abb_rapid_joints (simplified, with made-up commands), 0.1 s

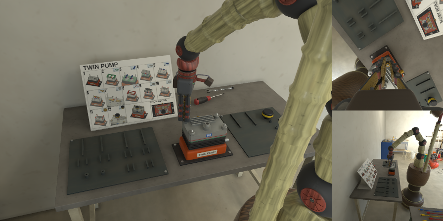R joints -24 5 30 94 0 49 -42, 518 220 970, 0 0 -100, 92 -39 0, 12. Torso joints 175. Base. Camera -275 417 1582, 80 -12 -59, -15 -99 0
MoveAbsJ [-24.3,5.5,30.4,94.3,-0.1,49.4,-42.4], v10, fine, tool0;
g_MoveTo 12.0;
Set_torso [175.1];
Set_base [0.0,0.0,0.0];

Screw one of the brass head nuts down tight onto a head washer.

MoveAbsJ [-23.9,5.6,30.4,94.1,0.0,49.4,-15.3], v20, fine, tool0;
g_MoveTo 7.0;
